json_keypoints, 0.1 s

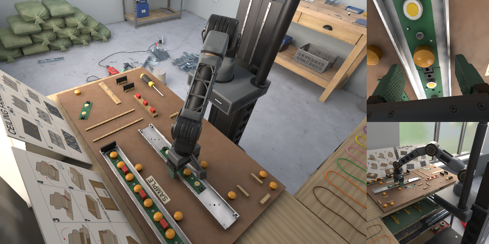R 544 294 42, 0 0 -100, 100 1 0, 80. Base. Camera 850 581 680, -50 -50 -71, -77 64 9
{"arm": {"points": [543.6, 293.9, 162.1, 493.5, 293.5, 42.1, 593.9, 294.4, 42.2]}, "base": [0.0, 0.0, 0.000]}

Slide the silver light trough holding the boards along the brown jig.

{"arm": {"points": [544.0, 294.5, 155.3, 493.8, 294.0, 35.3, 594.2, 294.3, 35.3]}}
